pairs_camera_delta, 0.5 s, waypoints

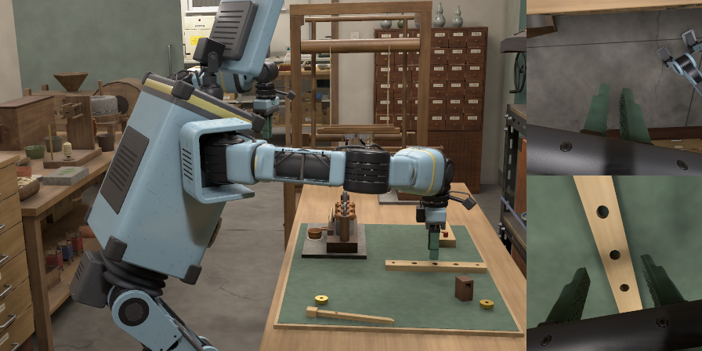R 434 190 1727, 2 97 24, -17 24 -95, 59. L 14 -137 2269, 3 97 24, -40 23 -89, 14. Base. Camera 671, -3 -97 -24

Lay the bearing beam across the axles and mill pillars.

R: position x=+5 y=+3 z=-2 rotation rx=-0.4 ry=-1.8 rz=-0.7 | L: position x=+0 y=+0 z=+0 | base forward=+0 left=+0 turn_left=+0.0
